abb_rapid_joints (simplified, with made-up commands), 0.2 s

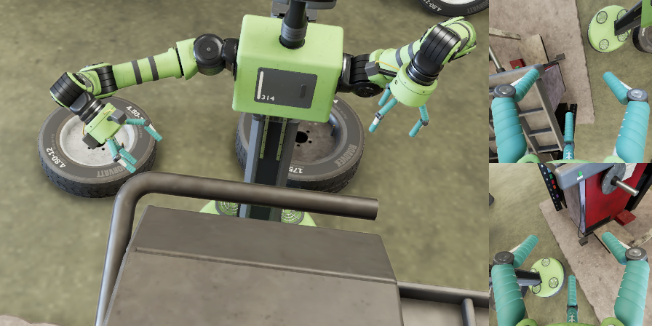R joints 60 68 -17 89 -57 94 -61, 468 -313 1276, 31 79 -52, 94 -17 31, 102. L joints 163 34 -128 69 -32 109 -44, 401 221 1429, 10 -23 -97, -97 -25 -4, 102. Torso joints 789. Camera 1470 -75 2590, -62 0 -79, -11 99 8
T_ROB_R: MoveAbsJ [59.8,68.4,-17.0,88.5,-57.3,93.7,-61.2], v10, fine, tool0;
T_ROB_R: g_MoveTo 101.9;
T_ROB_L: MoveAbsJ [162.6,34.2,-128.2,68.9,-31.8,108.6,-44.0], v10, fine, tool0;
T_ROB_L: g_MoveTo 102.0;
Set_torso [788.8];

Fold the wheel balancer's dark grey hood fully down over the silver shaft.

T_ROB_R: MoveAbsJ [61.4,67.8,-17.5,87.8,-57.7,94.6,-60.6], v200, fine, tool0;
T_ROB_R: g_MoveTo 102.0;
T_ROB_L: MoveAbsJ [162.3,33.4,-127.9,67.2,-31.8,109.6,-44.4], v200, fine, tool0;
Set_torso [814.1];
